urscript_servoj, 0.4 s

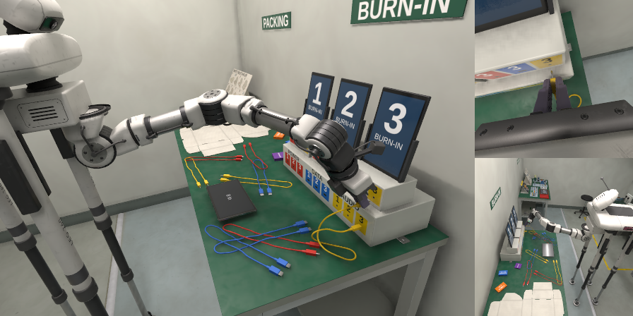R joints -1 100 98 71 -73 -76 -74, 871 -351 129, 51 0 -86, 1 -100 0, 9. Torso joints 600. Base. Camera 456 -784 546, 22 87 -45, 95 -29 -10
servoj([-0.0154, 1.7516, 1.7129, 1.2347, -1.2811, -1.3249, -1.2876])
rq_move(235)
set_torso([0.600])
set_base([0.000, 0.000, 0.0000])

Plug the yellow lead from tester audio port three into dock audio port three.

servoj([-0.0085, 1.7483, 1.7143, 1.2180, -1.2759, -1.3212, -1.2773])
rq_move(255)
set_base([0.000, 0.000, 0.0001])
